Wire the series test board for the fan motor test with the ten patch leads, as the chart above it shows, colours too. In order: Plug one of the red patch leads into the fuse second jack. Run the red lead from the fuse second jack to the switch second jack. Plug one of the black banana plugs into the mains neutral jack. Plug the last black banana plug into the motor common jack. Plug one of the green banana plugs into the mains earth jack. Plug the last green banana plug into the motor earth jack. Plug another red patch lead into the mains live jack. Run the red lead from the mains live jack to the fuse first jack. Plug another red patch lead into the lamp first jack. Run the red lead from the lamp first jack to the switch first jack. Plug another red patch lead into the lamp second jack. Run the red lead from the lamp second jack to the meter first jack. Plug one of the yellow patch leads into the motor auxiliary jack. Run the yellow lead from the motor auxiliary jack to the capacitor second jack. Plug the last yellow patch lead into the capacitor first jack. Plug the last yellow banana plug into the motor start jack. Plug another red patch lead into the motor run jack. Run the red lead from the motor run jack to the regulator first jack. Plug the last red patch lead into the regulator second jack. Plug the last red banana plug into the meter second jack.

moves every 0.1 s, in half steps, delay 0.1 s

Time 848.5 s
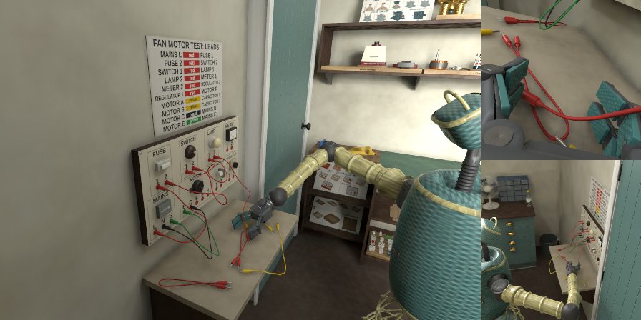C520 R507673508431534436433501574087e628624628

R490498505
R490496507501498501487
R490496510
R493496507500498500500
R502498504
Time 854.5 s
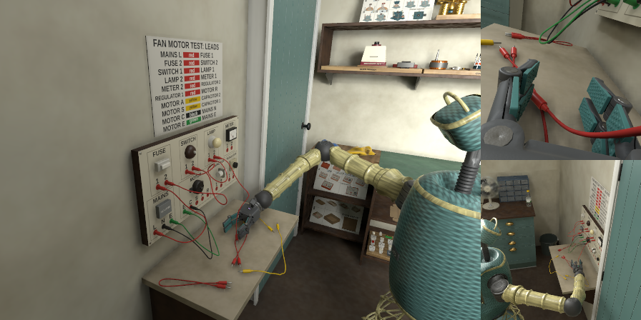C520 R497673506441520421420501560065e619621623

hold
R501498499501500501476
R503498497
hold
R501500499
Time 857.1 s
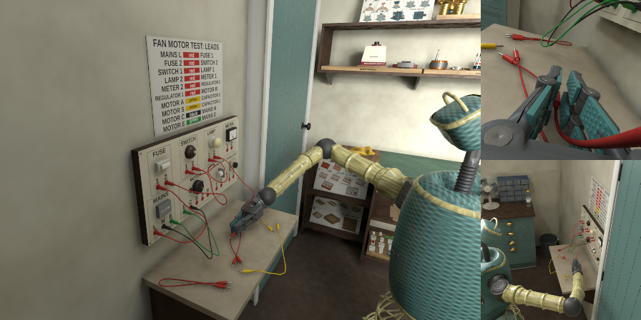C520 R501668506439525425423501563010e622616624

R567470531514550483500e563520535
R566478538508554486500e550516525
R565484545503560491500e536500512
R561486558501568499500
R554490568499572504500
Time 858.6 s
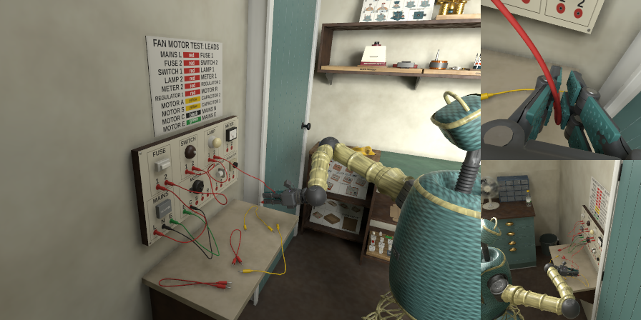C520 R536655545420533551554503584010e625617626

hold
R499470507496500502500e517496508
R499436513492500506500e533486515
R505404518489500509500e547478520
R511386521489500512500e554468518
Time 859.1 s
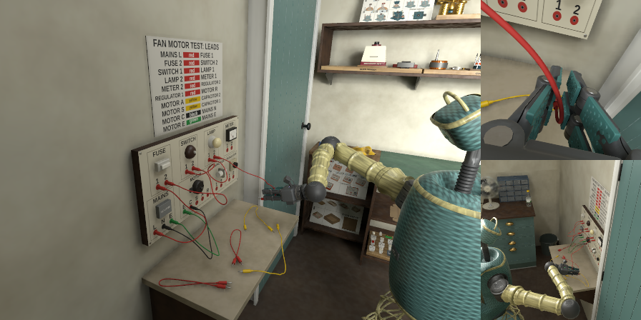C520 R535649546420533550555506584010e628615627

R518380522488500510500e559470519
R525378523486500512500e560474518
R532378519486500515500e557476515
R536376514486500517500e553474511
R532376513486502517500e541474506
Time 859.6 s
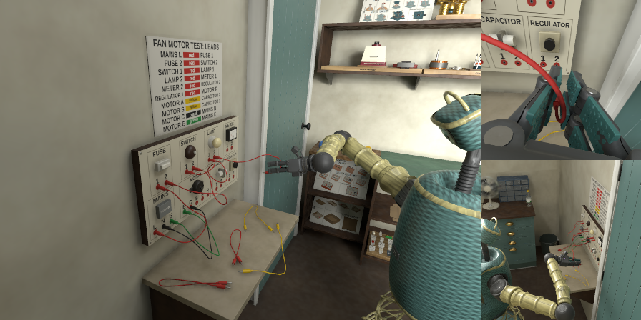C520 R541617552416530546553523582010e644608632

R522376509486504517500e526470502
R503376508485504519500e508472497
R483378509485504522500e494472492
R451400509489504523500e474474484
R424426505495504520500e456478480
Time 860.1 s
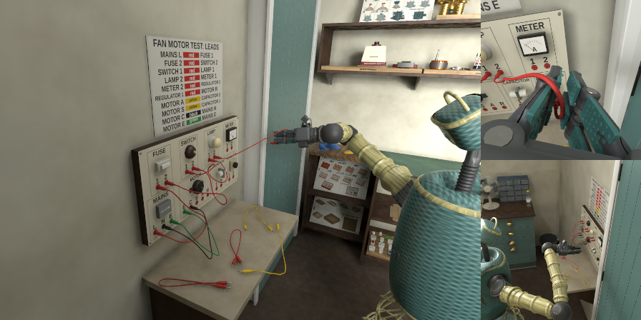C520 R544583555413522544550543576010e649600631

R419462501499504516500e453486480
R435490499503502511500e463498487
R465502500
hold
R499502499
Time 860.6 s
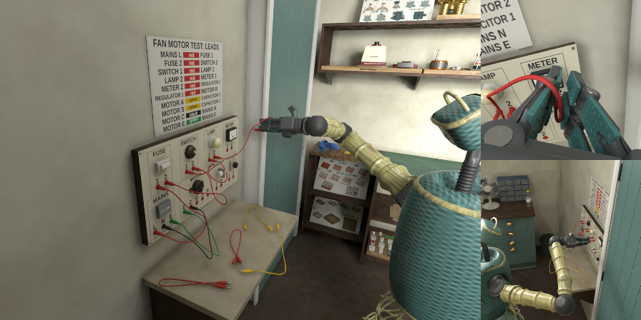C520 R527573556412512547546550574010e639597627

hold
hold
hold
R496520493503500500500
R487544488506502503500
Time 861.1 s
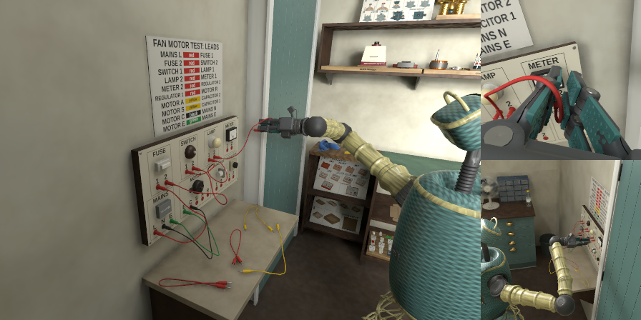C520 R527573556412512547546549574010e639597627

R478564485509502505500
R474576484510502507500e472526495
R467580483510502507500e464530494
R457574487509502505500e462530491
R441556499e466524493
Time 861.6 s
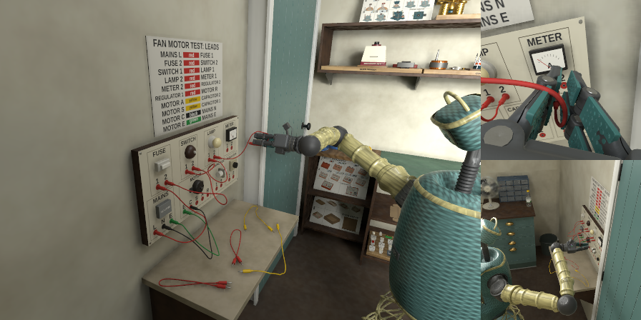C520 R521590553413505549545546577010e633602626

R430538511e469516490
R438518513e480510495
R457506514
R478498509
hold
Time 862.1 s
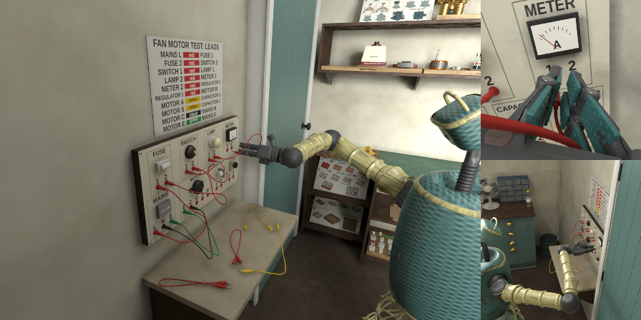C520 R506600555413503550545545577010e625606623

hold
hold
R493494496501502501500
R486492492502504504500e484482488
R486496495e490482490
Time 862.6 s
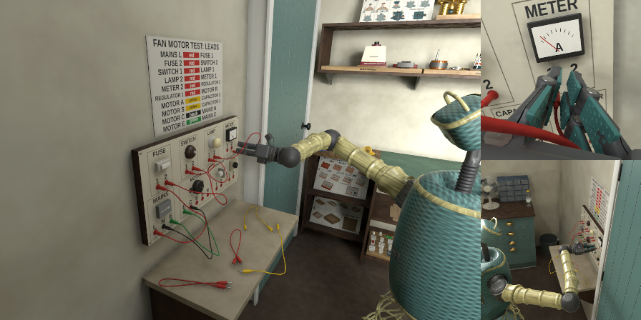C520 R503599555414502550545545577010e625606623

R493498499e498488496
R492498503e499496499
R487498505e499498499
R487500505e499498499
R489500506e500498500
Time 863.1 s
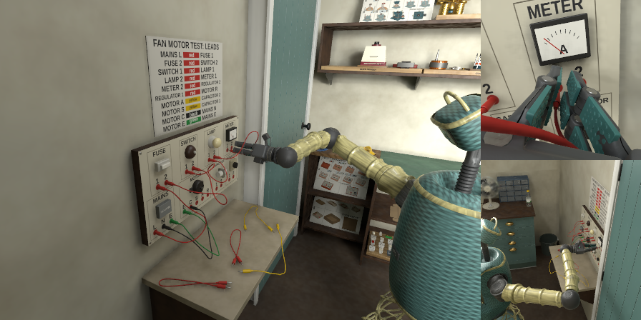C520 R501599556414501551546545577010e623603621

R489500506501500501500
hold
hold
R503502500
R514502494
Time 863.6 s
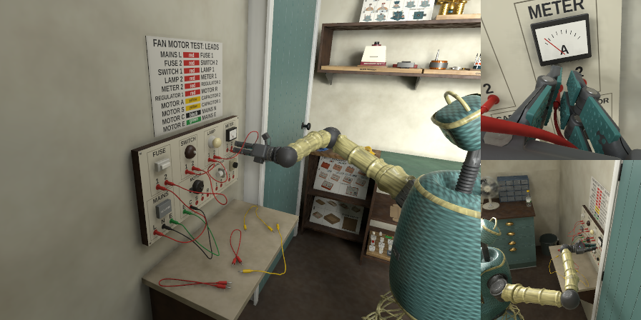C520 R501599556414501551546545577010e623602621

R515500492
R508496494
hold
hold
R494502503498494496500
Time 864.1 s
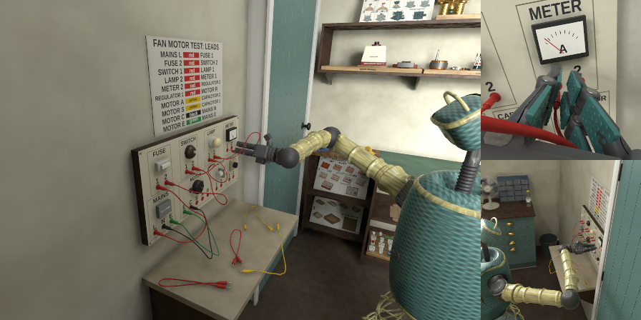C520 R502599555414500551546545577010e624602621

R492502506497490494500
R490500507498492496500
R489498506
R487498505
R490500505
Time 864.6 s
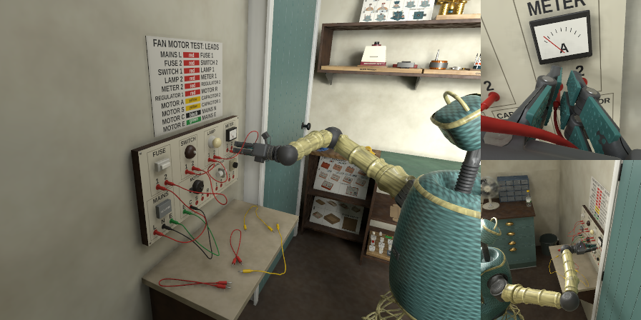C520 R500599556412504547543544579010e626602623

R493500502
hold
hold
R487500505
R480500509
R476500511
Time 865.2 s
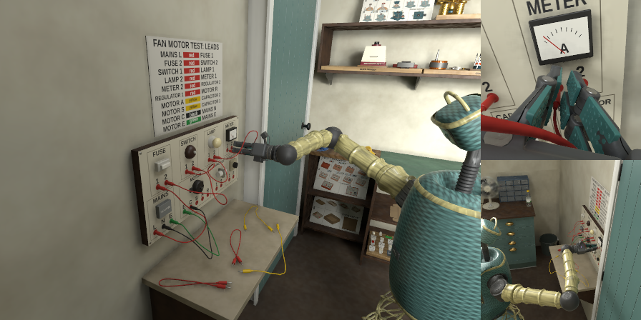C520 R499599557411504546543544579010e626602623

R475500512
R472502515e491510497
R468504517
R469504515
R466504515
